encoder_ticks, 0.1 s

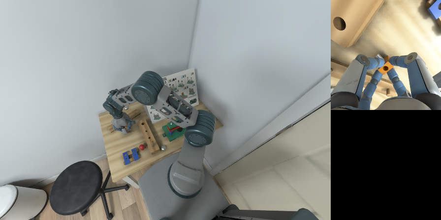R joints 48 -89 49 87 0 44 -44, 510 171 43, 0 0 -100, 8 100 0, 15, tips 0 -17 157, 24 0 157, 0 16 157, -24 0 157. Torso joints 588. Base. Head -28 52. Camera 7 128 793, 54 -29 -79, -47 -88 0
2595,1033,2607,3033,2050,2551,1545,15,0,-17,157,24,0,157,0,16,157,-24,0,157,588,0,0,2048,1730,2639

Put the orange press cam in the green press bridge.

2596,1032,2598,3035,2050,2557,1544,0,0,-5,152,6,0,149,0,1,148,-7,0,149,588,0,0,2048,1731,2639
